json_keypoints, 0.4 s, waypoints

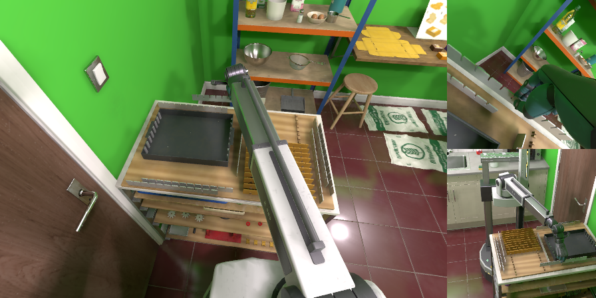R 845 298 980, 0 0 -100, 99 12 0, 0, tips 15 41 122, 23 54 121, 7 53 123, -8 28 65, -17 31 57. Base. Head 10 53. Camera 27 185 1669, 59 11 -80, 18 -98 0
{"arm": {"points": [845.5, 297.8, 1100.0, 835.4, 296.5, 980.0, 855.3, 298.9, 980.0], "thumb": [15.3, 40.7, 122.0], "index": [23.3, 53.6, 120.8], "middle": [6.8, 52.9, 123.2], "ring": [-7.9, 27.9, 65.5], "little": [-16.5, 30.9, 57.0]}, "base": [0.0, 0.0, 0.000], "head": [0.182, 0.933]}

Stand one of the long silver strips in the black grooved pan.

{"arm": {"points": [749.4, 420.3, 1119.1, 740.0, 416.7, 999.1, 759.8, 419.0, 999.1], "thumb": [17.1, 56.3, 115.1], "index": [22.4, 47.6, 118.1], "middle": [5.5, 45.0, 118.5], "ring": [-8.2, 28.0, 64.3], "little": [-15.9, 30.9, 57.4]}}
